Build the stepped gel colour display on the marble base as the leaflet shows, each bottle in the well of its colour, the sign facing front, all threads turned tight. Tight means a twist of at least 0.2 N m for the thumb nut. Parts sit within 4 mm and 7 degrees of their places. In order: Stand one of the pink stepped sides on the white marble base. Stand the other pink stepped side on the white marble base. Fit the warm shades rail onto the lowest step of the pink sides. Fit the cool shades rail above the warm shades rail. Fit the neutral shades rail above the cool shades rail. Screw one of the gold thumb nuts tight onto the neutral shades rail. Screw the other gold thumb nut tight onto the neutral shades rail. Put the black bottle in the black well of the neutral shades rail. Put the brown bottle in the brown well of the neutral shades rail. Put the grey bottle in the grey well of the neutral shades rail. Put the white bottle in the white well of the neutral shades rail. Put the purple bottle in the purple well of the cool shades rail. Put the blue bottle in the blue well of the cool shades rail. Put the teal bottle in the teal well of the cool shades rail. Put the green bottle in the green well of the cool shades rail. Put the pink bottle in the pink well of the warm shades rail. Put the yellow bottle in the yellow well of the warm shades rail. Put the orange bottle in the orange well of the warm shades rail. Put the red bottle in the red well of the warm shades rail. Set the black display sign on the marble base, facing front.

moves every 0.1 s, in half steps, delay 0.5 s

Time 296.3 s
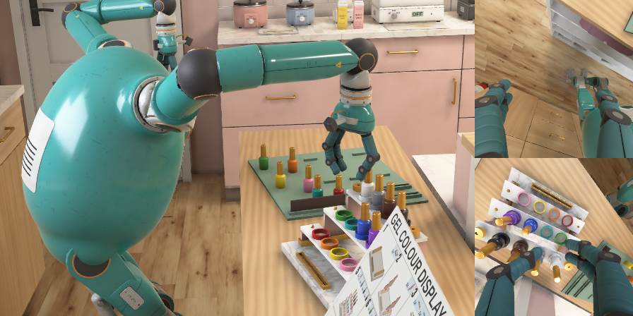C520 R552631593496600507429492570034t500474646i512525646m488525646e483574569 L443632792500600500543500410126t500575645i512426647m488426647e373584813

R499534636500508500500
R501536635500508500500e615564564
R501538631499508498500e606558578
R501544615499506498500
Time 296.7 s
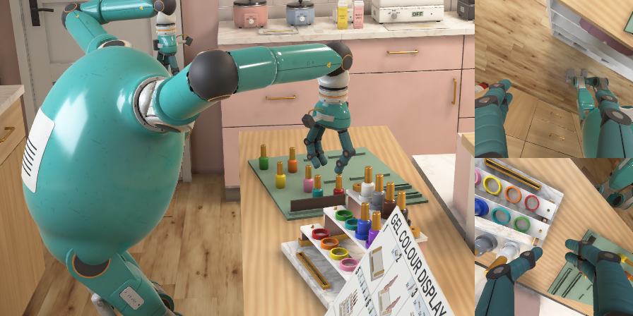C520 R547638621496600506433493574034t500474646i512525646m488525646e491576570 L443632792500600500543500410126t500575645i512426647m488426647e373584813

R499550591500504500500
R498546554
R498536522502502499500
R499520503
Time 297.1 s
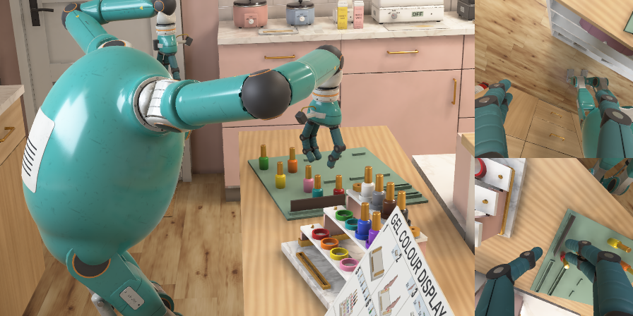C520 R547646650496600504438494578034t500474646i512525646m488525646e515589581 L443632792500600500543500410126t500575645i512426647m488426647e373584813

hold
R500500500
hold
hold
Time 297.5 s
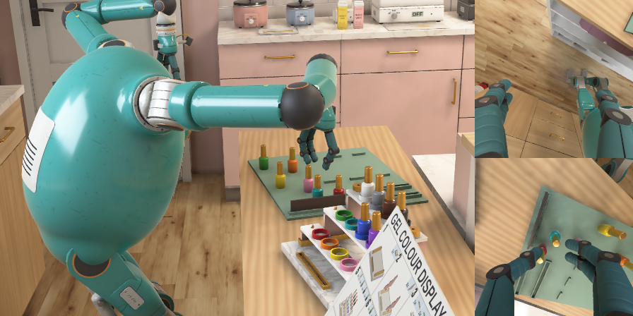C520 R547656670497600503440496580034t500474646i512525646m488525646e530599595 L443632792500600500543500410126t500575645i512426647m488426647e373584813

R500506500t500504500i500497500m500497500
R500516500t500505500i500496500m500496500
R501528502t500505500m500496500
R501534502t500505500i500496500m500496500
R500528500t500505500i500496500m500496500
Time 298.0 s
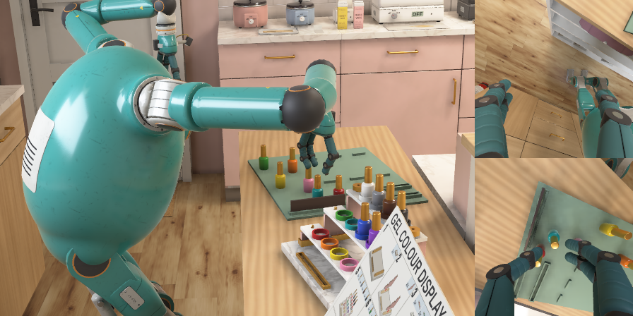C520 R547659670498600504441495580034t500474646i512525646m488525646e530600595 L443632792500600500543500410126t500575645i512426647m488426647e373584813

R500520500t500505500m500496500
Rt500505500i500496500m500496500
Rt500505500i500496500m500496500
R500500500t500505500m500496500
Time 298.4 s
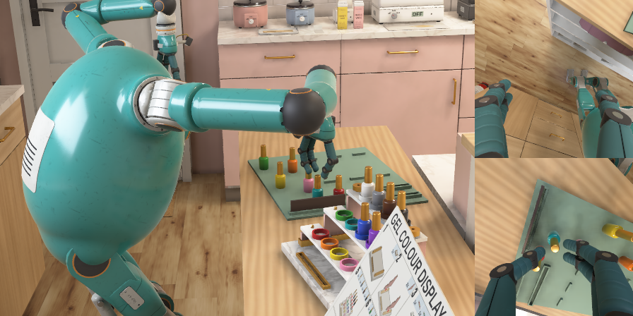C520 R547663670498600504441495580026t500479645i512522646m488521646e530602596 L443632792500600500543500410126t500575645i512426647m488426647e373584813

Rt500505500i500496500m500496500
Rt500505500i500496500m500496500
Rt500503500m500496500
Rt500501499i500501500m500499500
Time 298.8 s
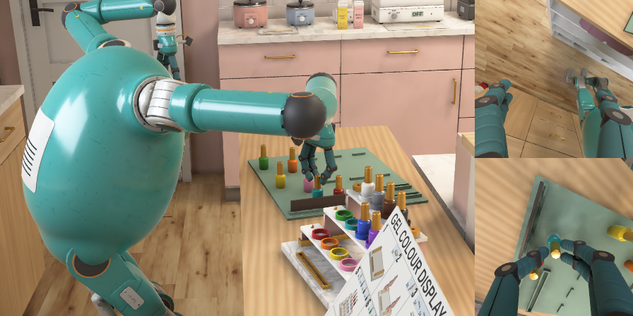C520 R547667670498600504441496580015t500485645i512518646m488517646e531604596 L443632792500600500543500410126t500575645i512426647m488426647e373584813

Rt500505498i500498499m500497499
Rt500509496i500495498m500495498
Rt500510495i500493497m500493497
R500498500t500509496
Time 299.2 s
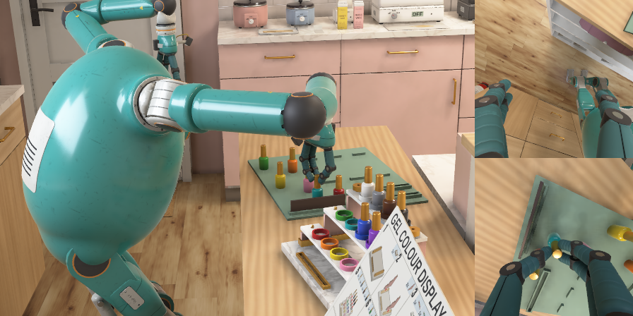C520 R547667670498600504441496580007t500489646i512514646m488513647e531604596 L443632792500600500543500410126t500575645i512426647m488426647e373584813

R500488500i500492497m500492497
R501476497
R500458488
R499442473
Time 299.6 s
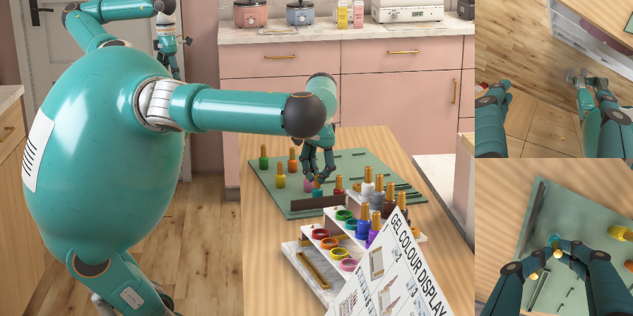C520 R547667670498600504441496580005t500491645i512514646m488513647e531604596 L443632792500600500543500410126t500575645i512426647m488426647e373584813

R497434442500498500500
R495436411
R494444388498496501500
R494452381498494501500
